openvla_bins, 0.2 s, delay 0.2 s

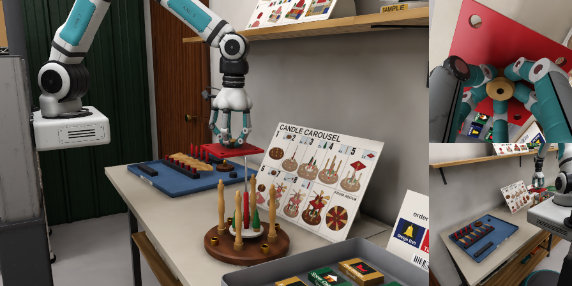R 46 -4 1084, -3 97 22, 100 5 -8, 24, tips 0 -19 145, 19 -5 146, 12 17 146, -12 16 146, -20 -6 146. Base. Camera 506, -2 -98 -22

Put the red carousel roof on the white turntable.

136 140 114 128 128 128 15 128 128 128 128 128 128 128 128 128 128 128 128 128 128 128 128 128 128
